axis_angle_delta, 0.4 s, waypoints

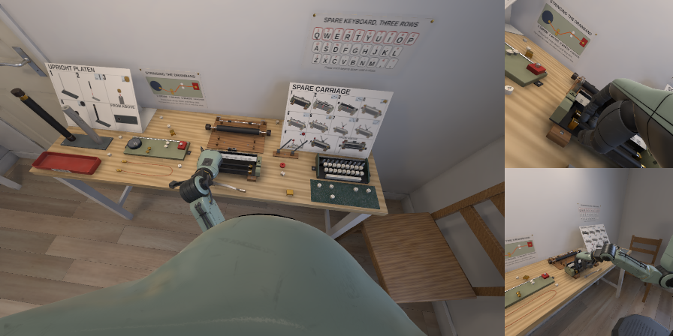R 531 249 51, 35 1 -94, 94 2 35, 15, tips 20 38 149, 31 72 150, 8 73 150, -14 51 67. Base. Camera 99 10 758, 54 8 -84, 15 -99 0

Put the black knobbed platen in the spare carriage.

position: 2.9 -0.9 4.7; rotation: -0.08 1.00 0.04 1.5; gripper: 3.2; thumb: -0.1 -1.0 0.0; index: 0.0 1.1 0.0; middle: 0.0 1.1 0.0; ring: 0.0 -0.2 0.6
base: 0.0 0.0 0.0
